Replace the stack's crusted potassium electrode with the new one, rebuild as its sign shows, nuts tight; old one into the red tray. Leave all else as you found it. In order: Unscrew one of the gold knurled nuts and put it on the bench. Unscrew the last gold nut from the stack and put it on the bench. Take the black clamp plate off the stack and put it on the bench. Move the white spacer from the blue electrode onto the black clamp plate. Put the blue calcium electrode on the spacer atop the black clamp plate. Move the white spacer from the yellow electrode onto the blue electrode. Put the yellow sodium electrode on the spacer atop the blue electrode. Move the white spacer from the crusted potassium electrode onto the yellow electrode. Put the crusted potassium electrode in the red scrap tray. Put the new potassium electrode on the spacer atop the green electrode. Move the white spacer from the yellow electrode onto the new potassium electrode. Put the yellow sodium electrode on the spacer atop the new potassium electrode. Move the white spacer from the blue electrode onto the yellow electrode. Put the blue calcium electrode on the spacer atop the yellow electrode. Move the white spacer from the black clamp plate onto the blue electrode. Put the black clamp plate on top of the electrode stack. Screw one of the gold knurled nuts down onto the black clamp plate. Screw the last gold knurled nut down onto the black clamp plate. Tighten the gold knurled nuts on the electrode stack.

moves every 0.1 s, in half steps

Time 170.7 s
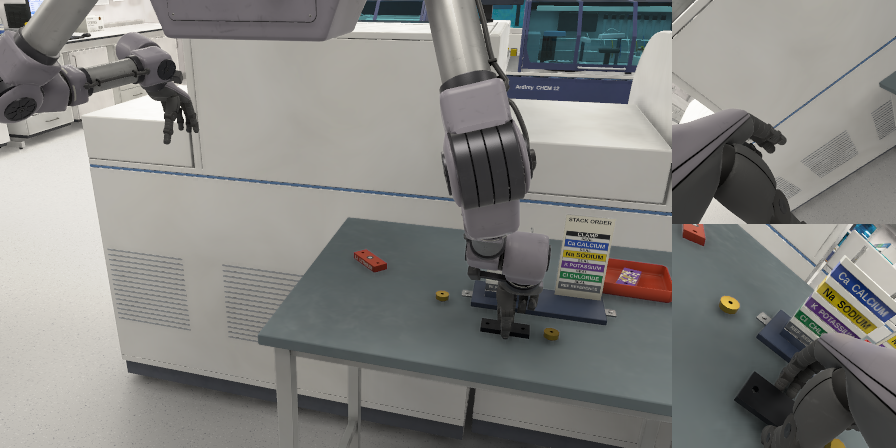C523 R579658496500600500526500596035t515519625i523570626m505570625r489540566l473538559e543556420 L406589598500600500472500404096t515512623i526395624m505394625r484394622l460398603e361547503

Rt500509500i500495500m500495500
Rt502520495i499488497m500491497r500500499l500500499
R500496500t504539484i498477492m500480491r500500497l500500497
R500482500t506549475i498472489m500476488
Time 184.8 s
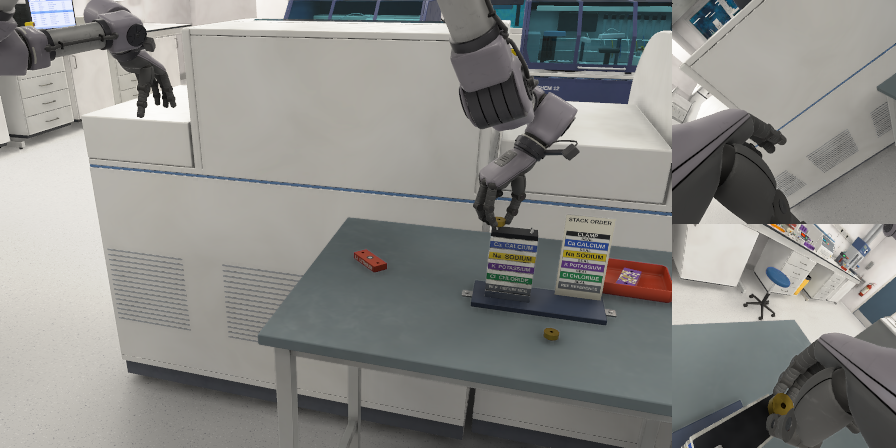C523 R580617527500600500403500476018t515530624i522563625m505564625r488543555l472540551e559545475 L397572588500600500472500404096t515512623i526395624m505394625r484394622l460398603e351529492

R499506498502576499500
R497502500502604499500
R497502500503618500500
R497502500501622502500t503519494i499491497m500490496
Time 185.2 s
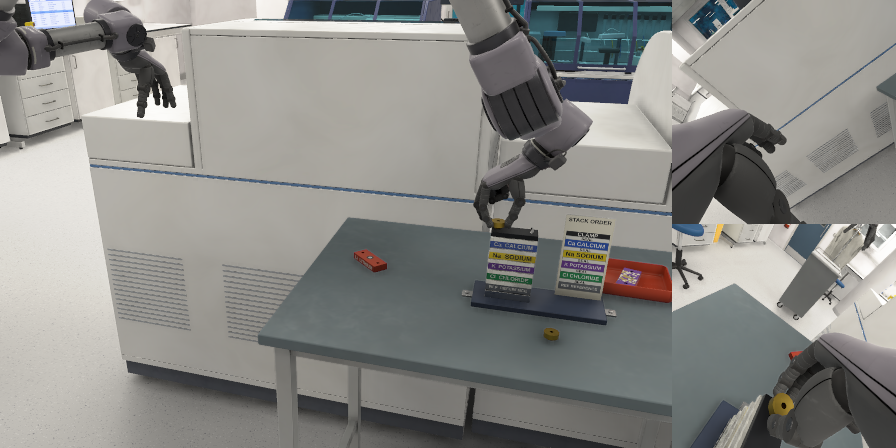C523 R580617527501600499409501542018t514530624i522562625m505564625r488543555l472540551e563544455 L397572588500600500472500404096t515512623i526395624m505394625r484394622l460398603e351529492

R498502501503620500500t503518494m500491496
R498502501503624500500t503517495m500491497
R498502501503618500500i499492497
R500502503502616499500t503519494i499490497
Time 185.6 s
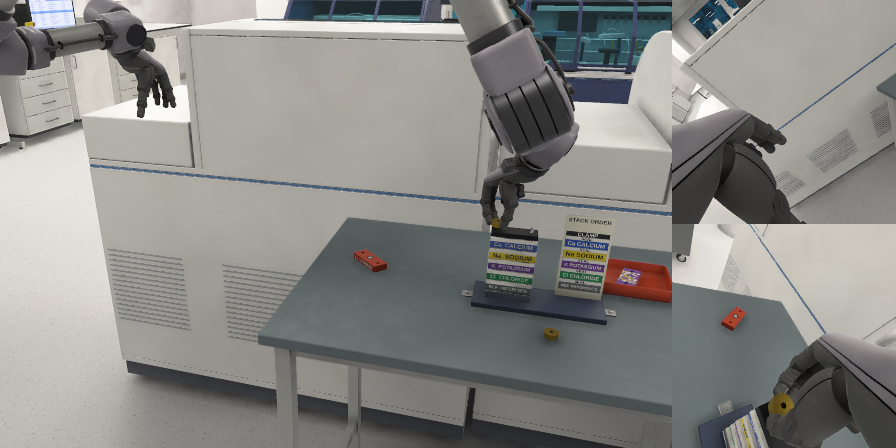C523 R579618527499600499473501596019t515530624i522563625m505564625r488543555l472540551e556544435 L397572588500600500472500404096t515512623i526395624m505394625r484394622l460398603e351529492

R500502503502614499500m500490496
R500500503500612497500t502520493
R500500503500600497500
R500500503500582497500t502519494
